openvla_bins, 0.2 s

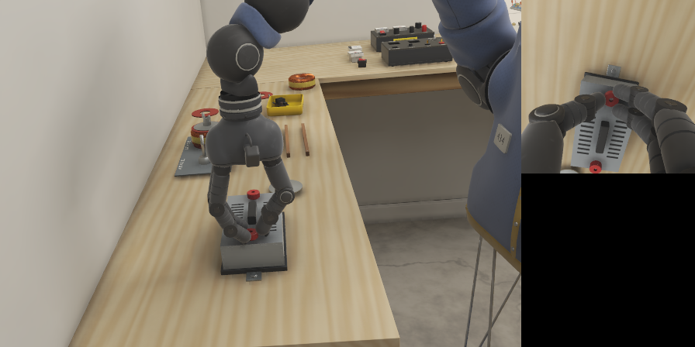R -12 78 871, 9 91 40, -99 12 -7, 9, tips 0 -15 176, 15 16 178, -15 17 178. Camera 494, -9 -91 -40

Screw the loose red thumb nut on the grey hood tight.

128 129 127 133 177 150 0 128 128 128 128 128 128 128 128 128
